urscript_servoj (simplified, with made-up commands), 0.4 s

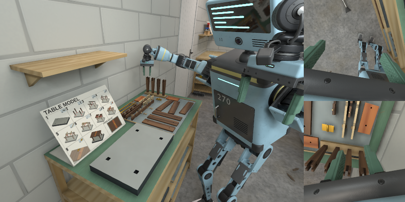R joints 139 95 -101 76 -97 109 -83, 310 -713 243, 0 0 -100, 89 -45 0, 39. L joints 149 55 -92 98 119 -116 50, 400 318 440, 0 0 -100, 0 -100 0, 110. Torso joints 469. Base. Camera 795 536 621, -36 -83 -43, -92 39 1
right: servoj([2.4291, 1.6525, -1.7567, 1.3237, -1.6990, 1.8984, -1.4501])
right: rq_move(166)
left: servoj([2.5936, 0.9543, -1.6086, 1.7043, 2.0848, -2.0296, 0.8691])
left: rq_move(0)
set_torso([0.469])
set_base([0.000, 0.000, 0.0000])

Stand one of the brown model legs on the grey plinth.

right: servoj([2.3531, 1.6231, -1.7488, 0.9903, -1.7517, 1.7910, -1.4569])
